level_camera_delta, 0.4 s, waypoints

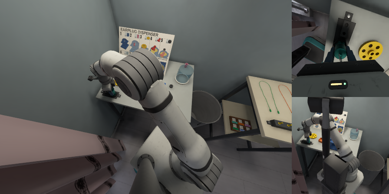R -245 604 374, 0 100 0, -8 0 100, 36. Camera 656, 0 88 48, 100 0 0

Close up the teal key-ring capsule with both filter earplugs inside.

R500500500501610500494
